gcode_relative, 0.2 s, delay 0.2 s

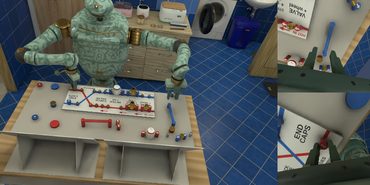R 381 -124 54, -1 1 -100, -76 -65 0, 24. L 511 478 173, -1 1 -100, -12 99 1, 34. Base. Camera 1434 225 1045, -73 5 -68, -4 99 11

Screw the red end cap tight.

T1 G91 G1 X0.2 Y-0.6 Z-0.1 A-0.2 B0.0 C-23.5 S11.7
